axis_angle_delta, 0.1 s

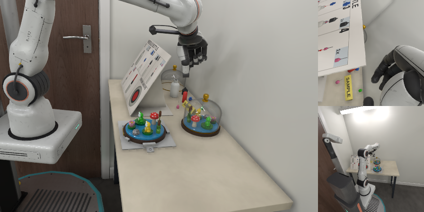R 638 147 975, 20 6 -98, 19 98 9, 20, tips 23 38 155, 24 96 157, 9 61 106, -14 57 94, -31 55 84. Base. Camera 520 -749 1233, 2 91 -42, 100 3 9

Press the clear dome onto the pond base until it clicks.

position: 0.5 5.4 0.0; rotation: 0.02 -0.20 0.98 6.6; gripper: 2.0; thumb: 0.0 0.0 0.1; index: 0.0 -0.1 0.1; middle: 0.0 0.0 -0.1; ring: 0.0 0.0 0.0; little: 0.0 0.0 0.0
base: 0.0 0.0 0.0
